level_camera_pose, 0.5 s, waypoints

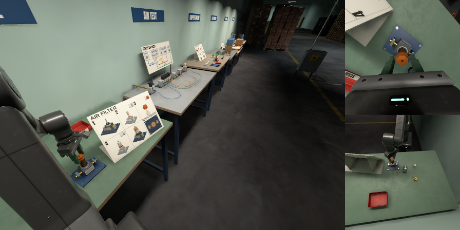R -463 551 411, 0 100 0, 19 0 -98, 44. Base. Camera 677, 0 58 81, 100 0 0
R384638353500600500519500402044 B500500500

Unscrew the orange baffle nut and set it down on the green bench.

R384638353500600500421500439044
